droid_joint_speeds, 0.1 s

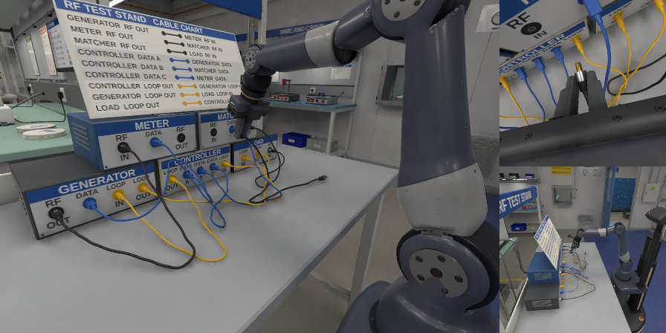R joints 11 23 71 -1 61 0, 595 -102 169, 41 -9 -91, -19 -98 1, 15. Torso joints 377. Base. Camera 87 426 319, 63 -71 -33, -74 -67 2

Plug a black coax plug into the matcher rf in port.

[-0.13, 0.32, -0.46, 0.19, 0.17, -0.44, 0.94, 0.000, 0.000, 0.000, 0.00]
